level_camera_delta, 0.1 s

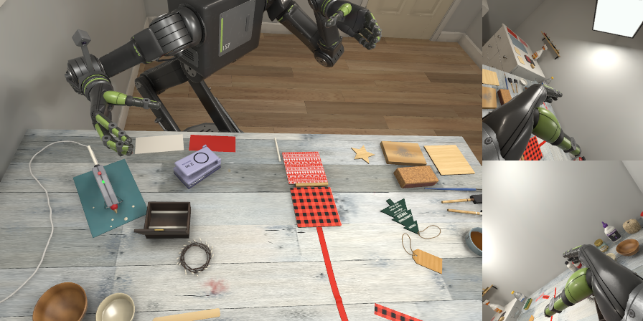R -165 455 435, 95 8 -29, -29 -4 -96, 96, tips 15 -12 123, 21 106 124, 4 106 125, -13 107 122, -28 104 102. L 306 374 713, -32 -4 -95, -95 2 32, 96, tips 15 12 123, 21 -106 124, 4 -106 125, -13 -107 122, -28 -104 102. Camera 1524, 6 79 61, 100 -8 0

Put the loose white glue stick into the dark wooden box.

R500480500500500500500 L500480500500500500500
